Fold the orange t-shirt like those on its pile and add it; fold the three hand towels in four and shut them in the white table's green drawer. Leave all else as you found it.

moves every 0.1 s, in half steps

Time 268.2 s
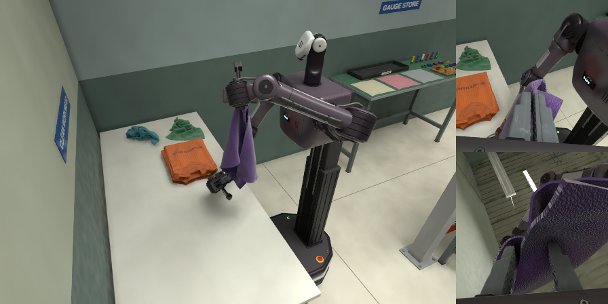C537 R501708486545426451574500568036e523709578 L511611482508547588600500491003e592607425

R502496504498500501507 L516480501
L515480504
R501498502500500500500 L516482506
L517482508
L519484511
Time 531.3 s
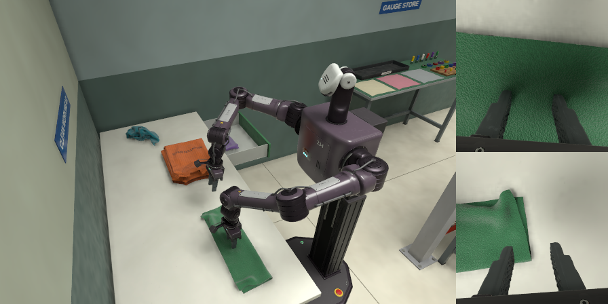C537 R475742502484599494462500592040e512655572 L497777447500600500458500591045e550671407

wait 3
L504502498500500500492
L504504498
hold
hold
L504504498500500500504
hold
L504504498500500500492
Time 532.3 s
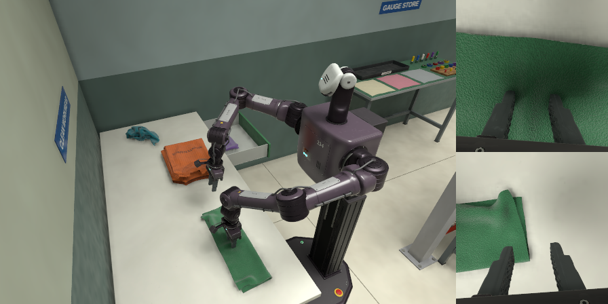C537 R475742502484599494462500592040e512655572 L497777447500600500458500591037e550671408

hold
hold
hold
L504504498500500500497
hold
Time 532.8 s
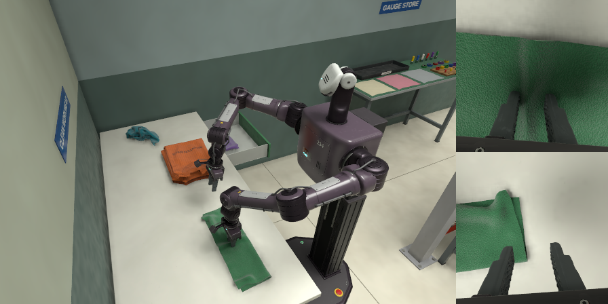C537 R475742502484599494462500592040e512655572 L497777447500600500458500591027e550671408

L504504498499500498492
hold
L504504498500500500497
hold
L504506498500500500493
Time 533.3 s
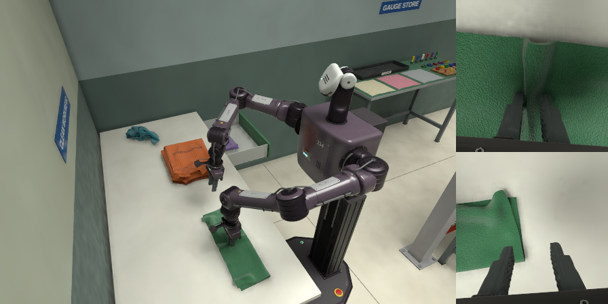C537 R475742502484599494462500592040e512655572 L497777447500600500457500591014e550671408

hold
L504504498500500500495
hold
L504506498500500500495
hold
L505504497
hold
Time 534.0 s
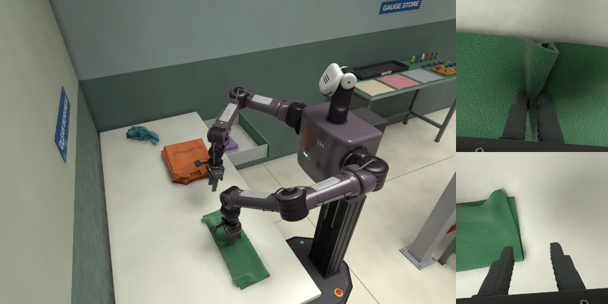C537 R475742502484599494462500592040e512655572 L497777447500600500458500591011e550671408

L505506497499500498496
hold
hold
hold
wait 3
R513498499495504498500 L505490497
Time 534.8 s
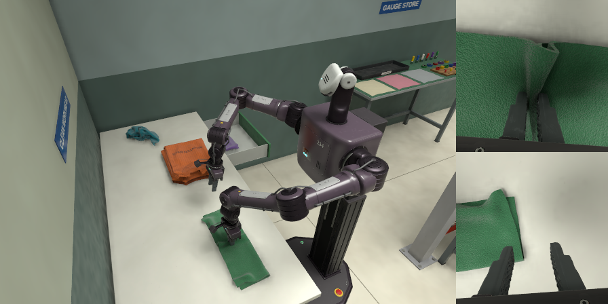C537 R475742502484599493462500592040e512655572 L497776447500600500458500591010e550671408

R526494499488508497500 L505472497
R540494501480512496500 L505450497
R549494501478514495500 L504432500498500501497
R554494501477516493500 L505426502500500500497
R551496500475516494500 L504426500500500500497
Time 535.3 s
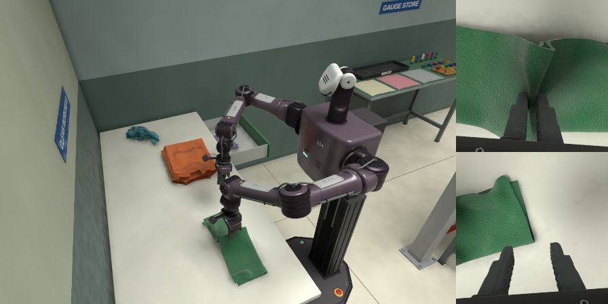C537 R486740502487596476475520595040e520659584 L498761447500600500457500591009e551663404

R548498499475516494500 L505426496499500503500e506452489
R546500498477516493500 L506426495498502505497e507440492
R544506499477514493500 L513428494497502508497e511440490
R544512499478512495500 L518430492495502509497e517442485
R542514500480512494500 L521430488495502509497e522438485
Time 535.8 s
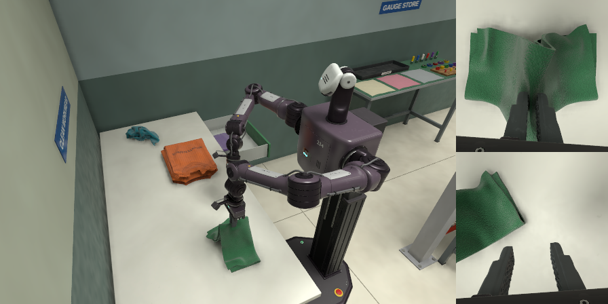C537 R498742502488590458489541590040e533662597 L500741445493600496459500591009e554648400

R542516500480514494500 L525432486497502508497e525446482
R545520501477514493500 L526434485497502508497e529450477
R548524499475514494500 L530436484495502509497e534442482
R551528500475516494500 L537440480497502508497e539446480
R552532502472518493500 L543444480496502506497
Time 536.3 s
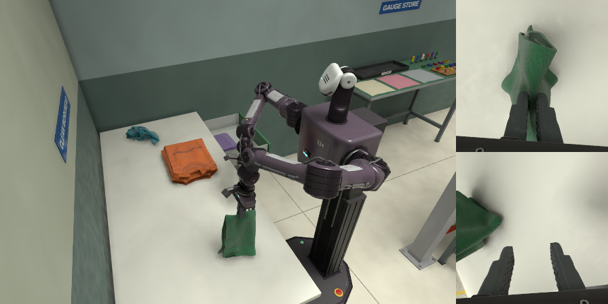C537 R510749502486579440505561579040e548664606 L508724441485599493460500592009e564632393

R549538501472518493500 L548448475496502506497
R547542502475516494500 L547454473498502505497e546466472
R538536502480512496500 L539468475499502503497e542464482
R528526502486510498500 L530480484499502503497e531476490
R514514502 L518490492
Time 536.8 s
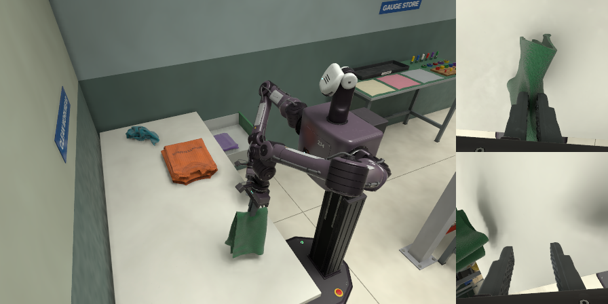C537 R520759503481568429517574565040e554664608 L518715435480598492462500592009e576623387

R506502499497502499500 L507496497500500500497
hold
hold
hold
R503492501e495492498 L504492498e496492502
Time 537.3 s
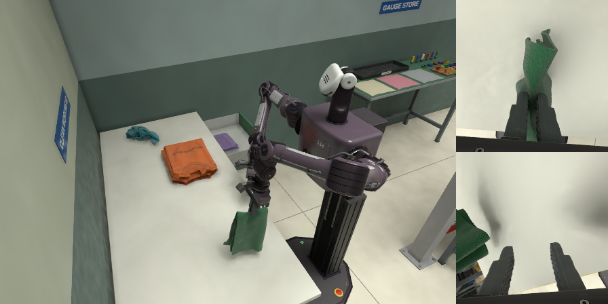C537 R520758503481567428518574565040e554664608 L518714435481598492461500592009e576623386

R503478501e495478498 L504476498e496478502
R502462499e495464498 L502462499e496464502
R504452498e497456499 L502452499e499456503
R502448499e500456500 L504448498e501454502
R502454499e500458500 L504452500e498458501
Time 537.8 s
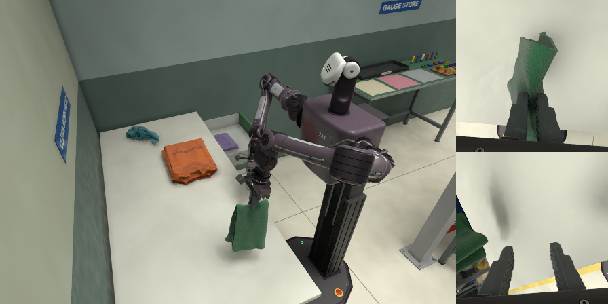C537 R520747503481567428518574565040e554654608 L518703435481598492461500592009e577613386

R502464499e489462496 L504464500e495462503
R502482499e489478496 L502482499
hold
hold
hold
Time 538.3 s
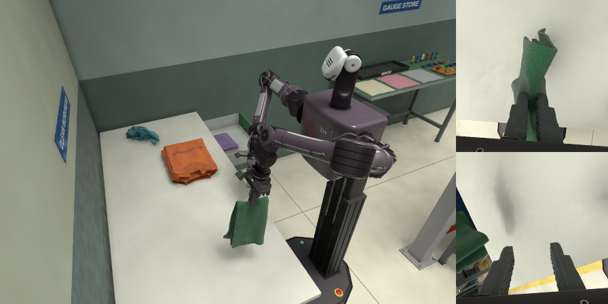C537 R520744503481567429518574565040e553649608 L518700435481598492461500592009e576608387

hold
hold
hold
B501499498
B504495492
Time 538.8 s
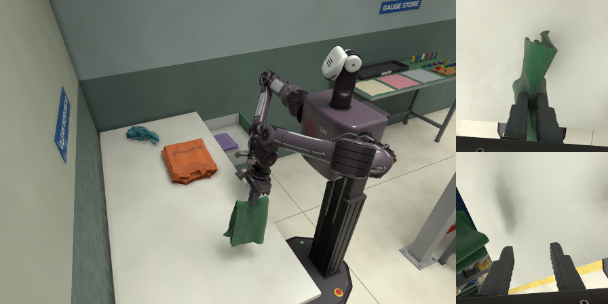C537 R520744503480567429518574565040e553649608 L518699436481598492462500592009e576608387

B508490485
B512485478
B515481471
L500500504498502501497 B518477464
B521473458
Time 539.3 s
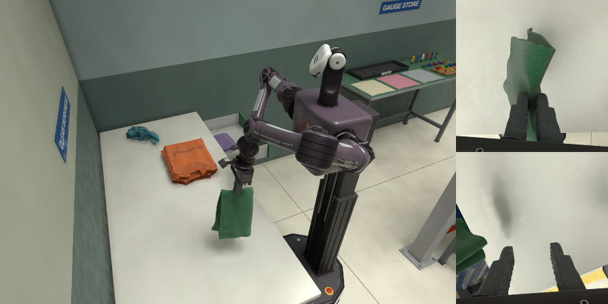C537 R511744520473567431525574563040e555649619 L501700453480598494472500596009e557608397

L504496500500500500500 B524468452
L503496501500500500497 B527464446
B529461440
B531458436
B533455432
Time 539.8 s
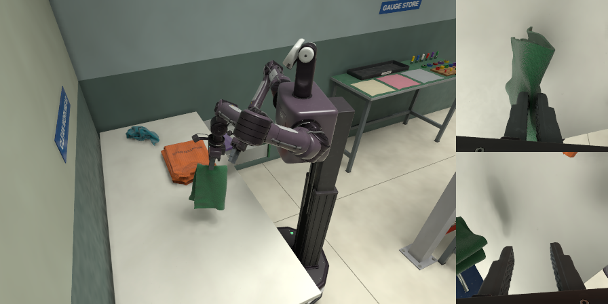C537 R498744557458567439538574555040e563649643 L474700494479598498494500600008e517608425

L505498502500500500497 B535452428
B536449424
L503498501 B537447422
B538446420
R504498500 B539445418
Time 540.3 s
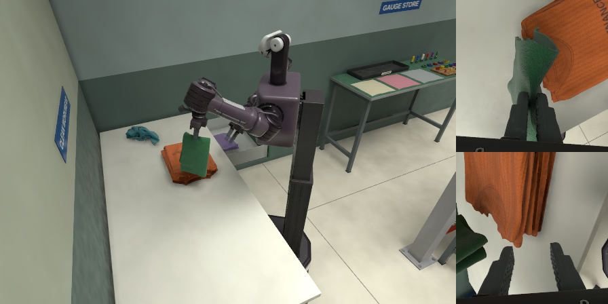C537 R494744610442567454553574542040e581649672 L453700557480598505523500597008e474608477

B539445417
B539445417
B539445417
B538446419
B538447420
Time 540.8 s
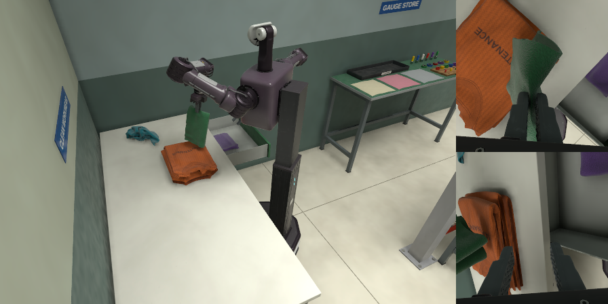C537 R508744664431567474563574523040e610649696 L452700627482598511553500585008e447608544

B537448423
L503498496500502500497 B535450426
B534453429
B532456432
B530459437
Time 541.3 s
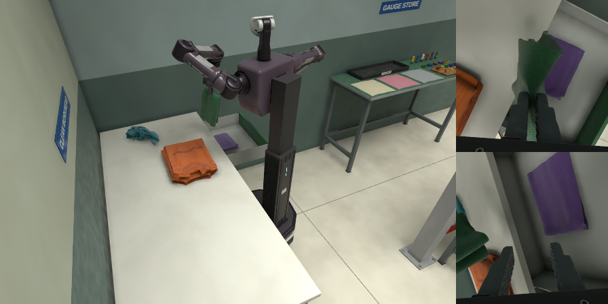C537 R533744706426567494567574505040e641649709 L469700685486598515574501567008e442608609

B528462443
L499498494 B526466448
B523470454
B520474460
B517478467
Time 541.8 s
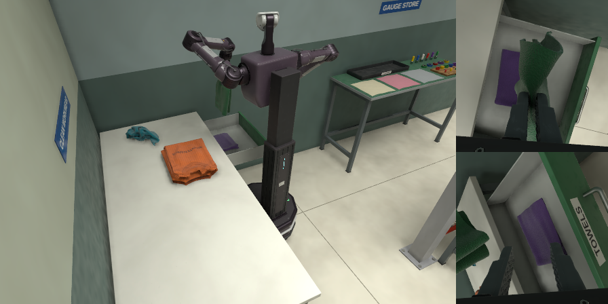C537 R554744728426567507567574494040e663649713 L487700718488598517584501554008e449608652

B514483473
B510488480
B506492487
B503496494
hold
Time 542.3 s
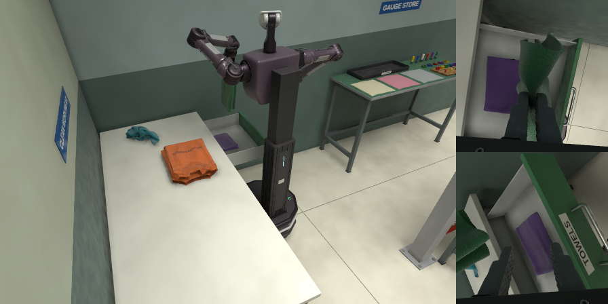C537 R563744735427567512566574489040e671649713 L496699730490598518588501548008e453608667

hold
hold
hold
hold
hold
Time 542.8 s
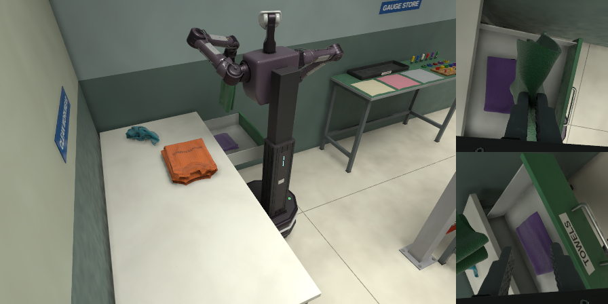C537 R563744735427567512566574489040e671649713 L496700730490598518588500548008e453608667

hold
hold
hold
hold
hold
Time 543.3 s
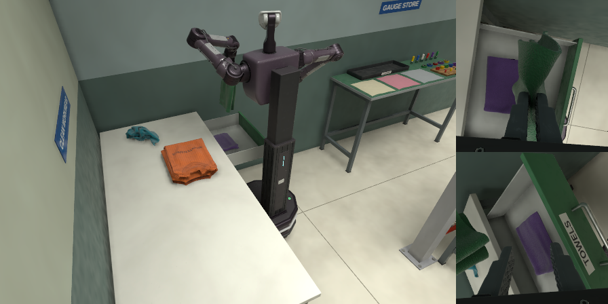C537 R563744735427567512566574489040e671649713 L495700730490598518588500548008e453608667

hold
hold
hold
hold
hold
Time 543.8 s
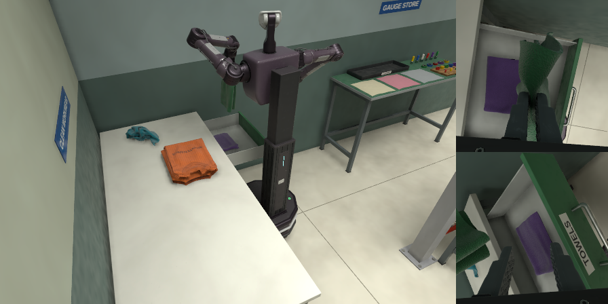C537 R563744735427567512566574489040e671649713 L495700730490598518588500548008e453608667

hold
hold
hold
hold
hold
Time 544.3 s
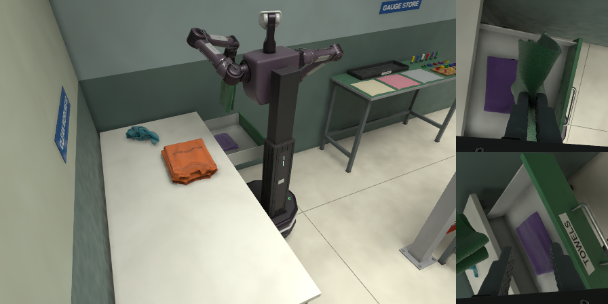C537 R563744735427567512566574489040e671649713 L495700730490598518588500548008e453608667

hold
hold
hold
hold
hold
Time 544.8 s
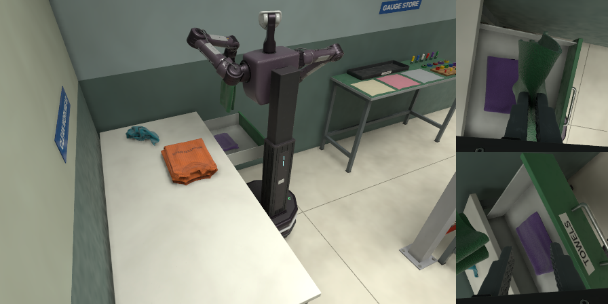C537 R563744735427567512566574489040e671649713 L495700730490598518588500548008e453608667

hold
hold
hold
hold
hold
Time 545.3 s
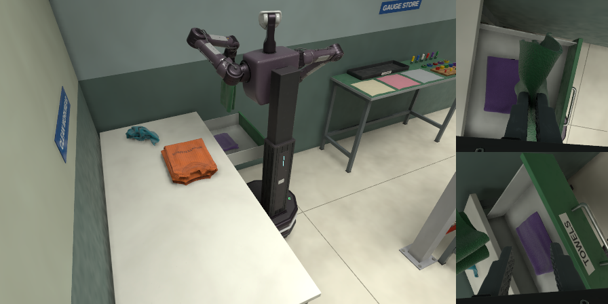C537 R563744735427567512566574489040e671649713 L495700730490598518588500548008e453608667

hold
hold
hold
hold
hold
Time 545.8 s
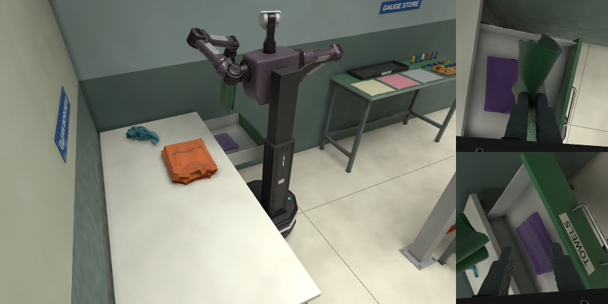C537 R563744735427567512566574489040e671649713 L495700730490598518588500548008e453608667

hold
hold
hold
L496502495500508500500
L490506493499514503500
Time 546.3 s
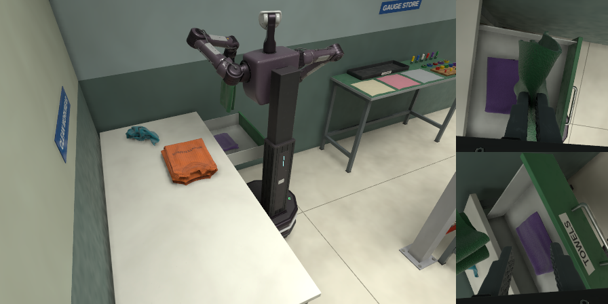C537 R563744735427567512566574489040e671649713 L495700730490598518589501545008e453608667

L485510492498522505500
L483512492498528505500
L482516491497530504500
L482516491497530504500
L481518491498530505500
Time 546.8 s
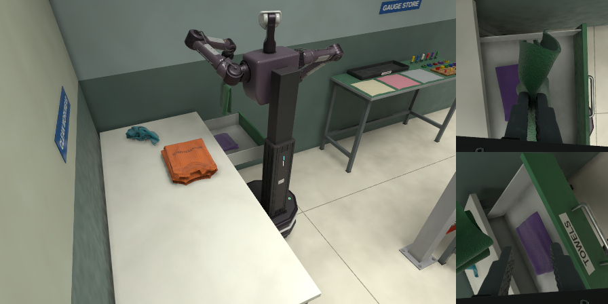C537 R563744735427567512566574489040e671649713 L491704728490598518597505523008e450609665

L483518492500532504500
L483518492498532505500
L483518492498530505500
L484520494498530505500e496502495
L485520492498530505500e496502497
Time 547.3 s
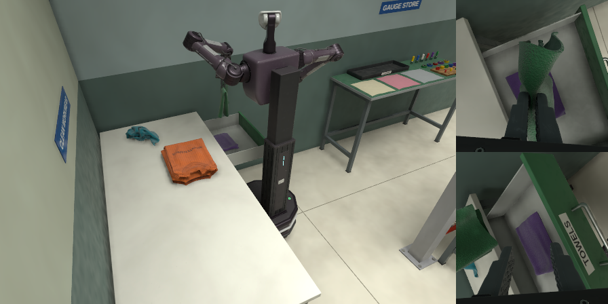C537 R563744735427567512566574489040e671649713 L486710727491598519599511491008e448611663

L486520493498530505500e495504498
L486522493498530505500e493508499
L486522493498530505500e495508498
L486522493498530505500e495506498
L486524493498530505500e496508500
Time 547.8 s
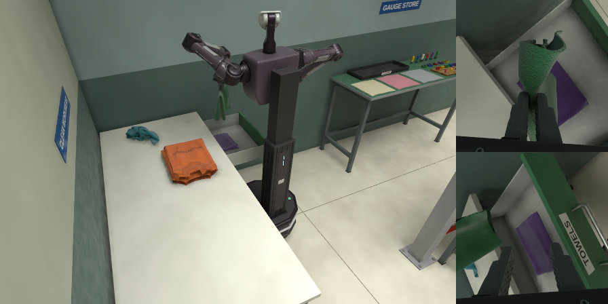C537 R563744735427567512566574489040e671649713 L482717726491598519592515464008e447613662

L487526495500530504500
L483530497501530506497e488522503
L482536495502530510500e482534504
L482540495502530510500e482542504
L483542497502530510500e480546500
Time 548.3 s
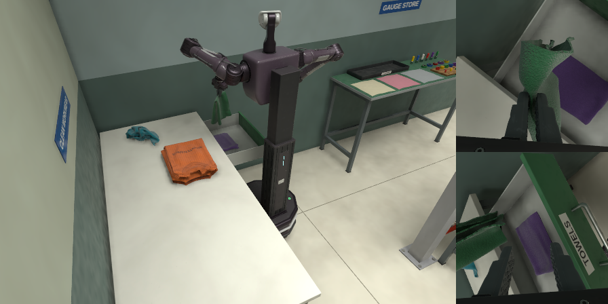C537 R563744735427567512566574489040e671649713 L478727726490597522577522440008e443620663

L482542500502528510500e483546501
L482544500504528509500e485548501
L485546501505530511500e484550499
L487550500503530512500e487550500
L487552501502528510500e488550497
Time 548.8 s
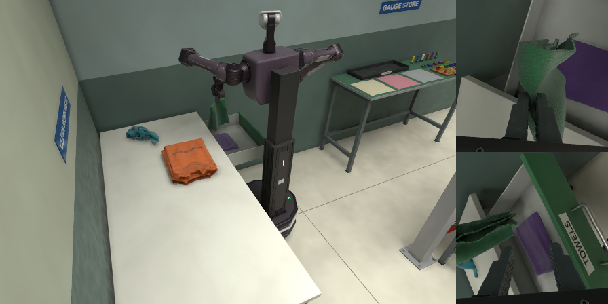C537 R563744735427567512566574489040e671649713 L474740727487595528555530422007e438633662

L487550501502528510500e489548494
L490540502503524507500e494532496
L494528501503518505500e498518501
L497514499
hold
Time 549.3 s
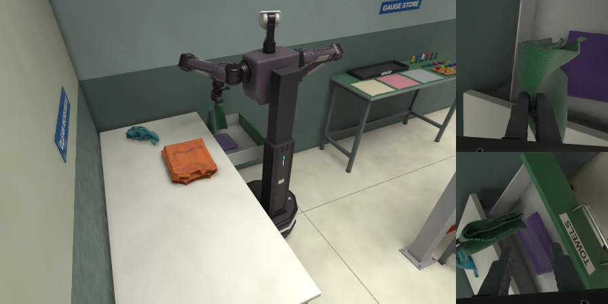C537 R563744735427567512566574489040e671649713 L472749727487594531541534415007e437640662

hold
hold
hold
hold
L498498496501502502500
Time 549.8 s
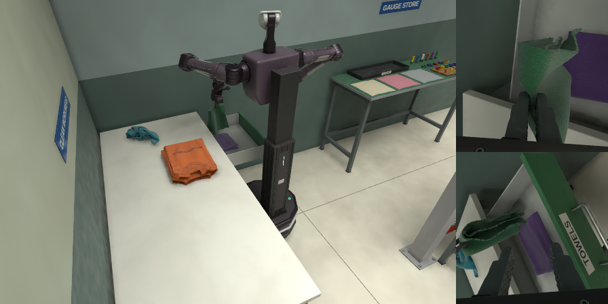C537 R563744735427567512566574489040e671649713 L472749727487594531541534415007e437641662

hold
L499498498
hold
hold
hold
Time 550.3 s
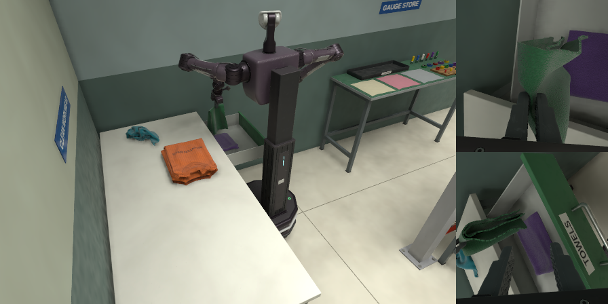C537 R563744735427567512566574489040e671649713 L472749727487594531541534415007e437640662

hold
hold
hold
hold
hold
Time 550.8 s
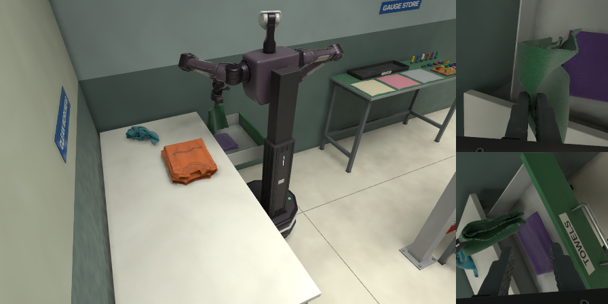C537 R563744735427567512566574489040e671649713 L472749727487594531541534415007e437640662

hold
hold
hold
hold
hold
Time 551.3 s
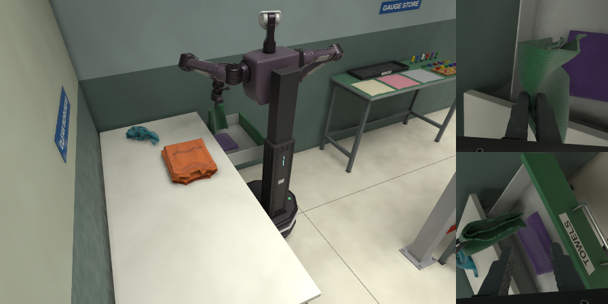C537 R563744735427567512566574489040e671649713 L472749727487594531541534415007e437640662

hold
hold
hold
hold
hold
hold
